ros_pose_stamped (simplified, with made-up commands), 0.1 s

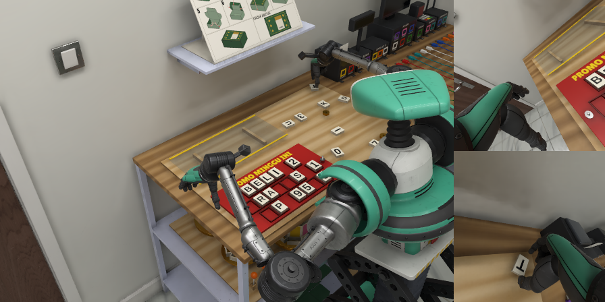R 748 -442 888, 1 0 -100, 81 -59 1, 34, tips 14 13 124, 15 80 125, 6 44 74, -10 40 66, -22 40 59. L 419 414 981, -1 0 -100, -100 0 1, 96, tips 15 12 123, 21 -106 124, 4 -106 125, -13 -107 122, -28 -104 102. Base. Camera -390 949 1898, 62 -48 -62, -64 -77 -5
right_pose: {position: {x: 0.7480, y: -0.4417, z: 0.8884}, orientation: {x: 0.891, y: 0.453, z: 0.006, w: 0.001}}
right_gripper: {position: 0.0341}
right_thumb: {thumb_x: 0.0145, thumb_y: 0.0129, thumb_z: 0.1244}
right_index: {index_x: 0.0145, index_y: 0.0803, index_z: 0.1252}
right_middle: {middle_x: 0.0062, middle_y: 0.0437, middle_z: 0.0741}
right_ring: {ring_x: -0.0102, ring_y: 0.0404, ring_z: 0.0659}
right_little: {little_x: -0.0219, little_y: 0.0396, little_z: 0.0593}
left_pose: {position: {x: 0.4195, y: 0.4140, z: 0.9813}, orientation: {x: 0.705, y: -0.709, z: -0.004, w: 0.000}}
left_gripper: {position: 0.0960}
left_thumb: {thumb_x: 0.0151, thumb_y: 0.0120, thumb_z: 0.1231}
left_index: {index_x: 0.0211, index_y: -0.1057, index_z: 0.1242}
left_middle: {middle_x: 0.0040, middle_y: -0.1062, middle_z: 0.1253}
left_ring: {ring_x: -0.0125, ring_y: -0.1069, ring_z: 0.1216}
left_little: {little_x: -0.0281, little_y: -0.1044, little_z: 0.1022}
base: {forward: 0.0000, left: 0.0000, turn_left: 0.000}

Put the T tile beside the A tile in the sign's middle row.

right_pose: {position: {x: 0.7479, y: -0.4411, z: 0.8863}, orientation: {x: 0.891, y: 0.453, z: 0.006, w: 0.001}}
right_gripper: {position: 0.0343}
right_thumb: {thumb_x: 0.0146, thumb_y: 0.0131, thumb_z: 0.1244}
right_index: {index_x: 0.0145, index_y: 0.0805, index_z: 0.1253}
right_middle: {middle_x: 0.0062, middle_y: 0.0435, middle_z: 0.0734}
right_ring: {ring_x: -0.0103, ring_y: 0.0410, ring_z: 0.0658}
right_little: {little_x: -0.0217, little_y: 0.0397, little_z: 0.0591}
left_pose: {position: {x: 0.4194, y: 0.4139, z: 0.9813}, orientation: {x: 0.705, y: -0.709, z: -0.004, w: 0.001}}
